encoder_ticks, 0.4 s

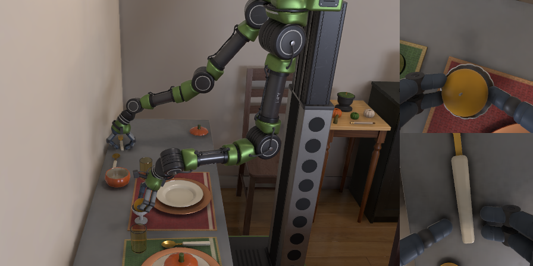R joints 6 29 42 18 -34 152, 678 -269 761, 0 0 -100, -99 -16 0, 30, tips 0 -24 129, 12 23 131, -12 23 130. L joints 17 -2 94 39 -73 69, 548 304 832, 44 18 -88, 23 -97 -9, 43, tips 0 30 129, 12 -29 130, -12 -31 130. Torso joints 696. Base. Camera 432 1612 1768, -6 -90 -44, -100 5 4
2121,2383,2525,2256,1666,3782,30,0,-24,129,12,23,131,-12,23,130,2247,2026,3116,2495,1218,2829,43,0,30,129,12,-29,130,-12,-31,130,696,0,0,2048

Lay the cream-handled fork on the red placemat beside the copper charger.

2121,2382,2526,2255,1664,3782,15,0,-16,129,12,14,130,-12,14,130,2246,2025,3139,2489,1201,2844,51,0,35,133,12,-34,133,-12,-36,136,696,0,0,2048
